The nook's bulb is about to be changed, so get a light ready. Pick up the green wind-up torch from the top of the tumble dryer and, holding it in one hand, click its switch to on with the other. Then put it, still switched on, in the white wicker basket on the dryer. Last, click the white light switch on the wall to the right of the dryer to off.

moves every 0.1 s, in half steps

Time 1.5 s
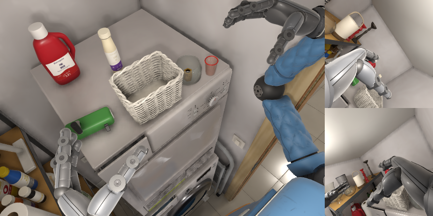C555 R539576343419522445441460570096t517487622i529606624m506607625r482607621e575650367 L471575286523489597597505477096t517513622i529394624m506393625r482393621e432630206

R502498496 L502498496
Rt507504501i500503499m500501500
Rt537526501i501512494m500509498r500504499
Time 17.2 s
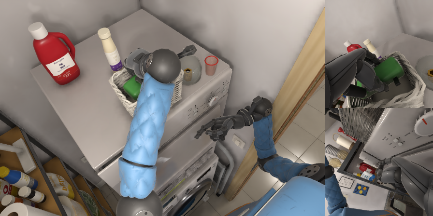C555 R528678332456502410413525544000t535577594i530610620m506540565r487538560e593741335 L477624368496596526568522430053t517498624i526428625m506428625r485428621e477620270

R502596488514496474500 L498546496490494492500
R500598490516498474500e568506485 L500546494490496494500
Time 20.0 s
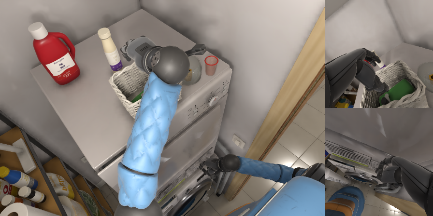C555 R532783337497594465453529583000t535577594i530610620m506540565r487538560e622745318 L479609365486592536558537427071t517499624i527411624m506411624r484411621e478614264

R512554510532506485500 L515446428522506506500
R514550512534506485500 L511454426524504504500
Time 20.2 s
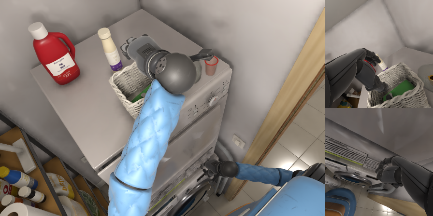C555 R534790339501597476456522587000t535577594i530610620m506540565r487538560e621746315 L481603359483589542555544429069t517496624i527411624m506411624r484411621e472611257

R514546512534508485500 L509468442518502502500
R518540512534508487500 L507482466512502500500
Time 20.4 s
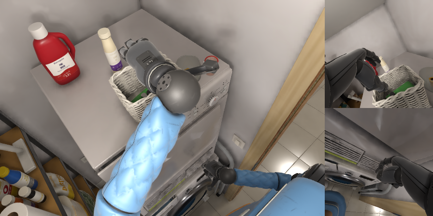C555 R536797342508599492460510591000t535577594i530610620m506540565r487538560e620747313 L482598350483584552553552433068t517496624i527411624m506411624r484411621e467609250

R522536514532508487500 L506492486
R522532516532510487500
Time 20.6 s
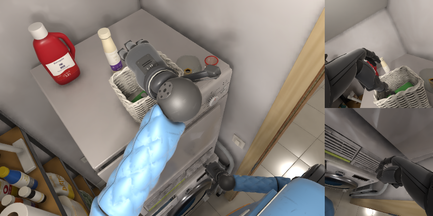C555 R538801344513599504463501593000t535577594i530610620m506540565r487538560e620748310 L482597349483582554553554434068t517496624i527411624m506411624r484411621e466609249

R522528516534510487500
R524524512534510489500
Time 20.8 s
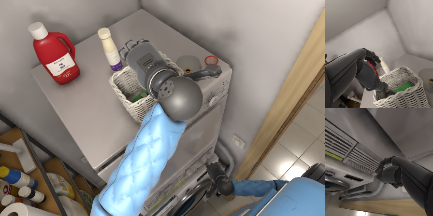C555 R541805346518597516467491594000t535577594i530610620m506540565r487538560e619749308 L483597350483583554553554434068t517496624i527411624m506411624r484411621e466609249

R526520512532512489500
R528516514532512487500
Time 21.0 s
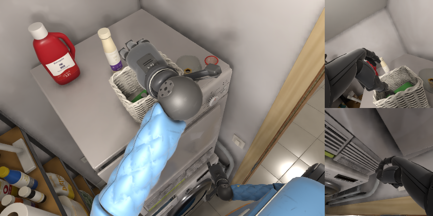C555 R543807348521595524469483594000t535577594i530610620m506540565r487538560e617749305 L483597349483583554553553434068t517496624i527411624m506411624r484411621e466609249

R528512514532512489500
R528510516532514489500
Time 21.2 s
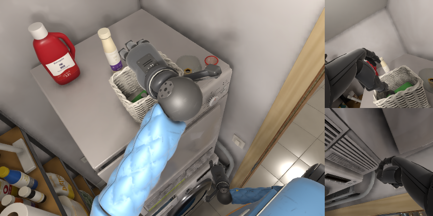C555 R546809350527590534473473592000t535577594i530610620m506540565r487538560e616750304 L482597349483583554553553434068t517496624i527411624m506411624r484411621e466609249

R528508516530516489500
R530504515530516489500
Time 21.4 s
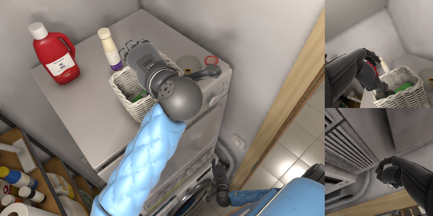C555 R550810352533584543477463590000t535577594i530610620m506540565r487538560e613751302 L483597349483583554553553434068t517496624i527411624m506411624r484411621e466609249

R534502513530516491500
R534498515530518491500
